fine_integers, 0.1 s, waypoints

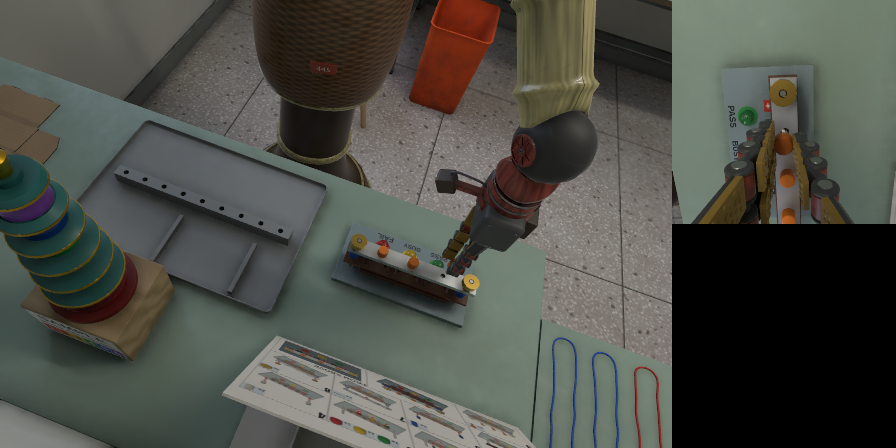R 678 253 143, -1 0 -100, 96 -26 -1, 15. Base. Camera 1016 -1 743, -53 8 -84, -6 99 13
67751,25262,14273,-24963,-19053,141,1538,0,0,0

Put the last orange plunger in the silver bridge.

67708,25136,13976,-24935,-19020,34,0,63,64,2
